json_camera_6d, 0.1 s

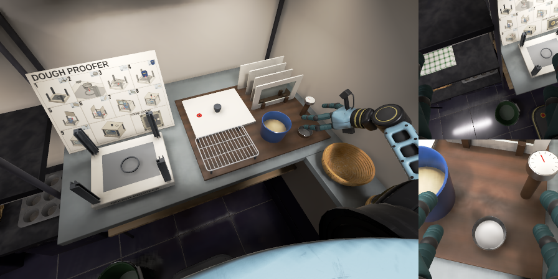R 394 -86 721, -41 -16 90, 85 -43 31, 93, tips 19 -54 131, 19 55 131, -19 55 132, -19 -55 132. L -530 -25 16, -14 -19 97, 99 3 14, 112, tips 19 66 131, 19 -66 131, -19 -66 131, -19 66 131. Base. Head -20 54. Camera 656, 0 -58 -81
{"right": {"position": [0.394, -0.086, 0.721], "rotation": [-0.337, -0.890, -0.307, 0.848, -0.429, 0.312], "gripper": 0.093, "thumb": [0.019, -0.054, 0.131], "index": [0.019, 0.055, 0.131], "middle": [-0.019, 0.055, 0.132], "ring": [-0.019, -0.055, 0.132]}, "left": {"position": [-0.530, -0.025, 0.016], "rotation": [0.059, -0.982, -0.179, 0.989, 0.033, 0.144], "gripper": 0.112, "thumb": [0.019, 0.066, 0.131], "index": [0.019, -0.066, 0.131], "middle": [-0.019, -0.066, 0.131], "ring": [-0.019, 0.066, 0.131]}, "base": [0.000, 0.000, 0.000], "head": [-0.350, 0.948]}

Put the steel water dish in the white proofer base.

{"right": {"position": [0.394, -0.068, 0.746], "rotation": [-0.337, -0.890, -0.307, 0.848, -0.428, 0.311], "gripper": 0.073, "thumb": [0.019, -0.044, 0.131], "index": [0.019, 0.044, 0.132], "middle": [-0.019, 0.044, 0.132], "ring": [-0.019, -0.044, 0.132]}, "left": {"position": [-0.530, -0.025, 0.016], "rotation": [0.059, -0.982, -0.180, 0.989, 0.033, 0.144], "gripper": 0.112, "thumb": [0.019, 0.066, 0.131], "index": [0.019, -0.066, 0.131], "middle": [-0.019, -0.066, 0.131], "ring": [-0.019, 0.066, 0.131]}, "base": [0.000, 0.000, 0.000], "head": [-0.349, 0.948]}
